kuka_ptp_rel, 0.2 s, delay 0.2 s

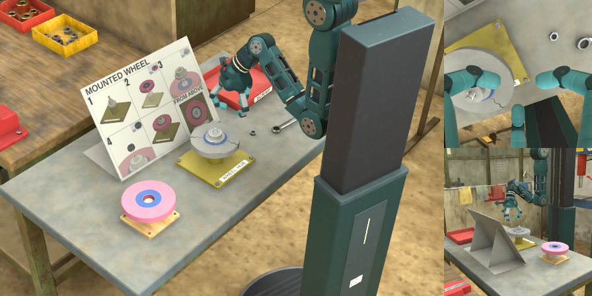R joints -11 -8 135 24 -95 149, 338 95 156, 0 -1 -100, -62 -78 1, 48, tips 0 -32 137, 28 16 137, -28 16 137. Torso joints 813. Base. Camera -1026 1017 1392, 64 -41 -65, -53 -85 1

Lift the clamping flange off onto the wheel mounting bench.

PTP_REL {A1 -7.42, A2 -0.50, A3 -4.38, A4 -3.31, A5 5.96, A6 3.31}
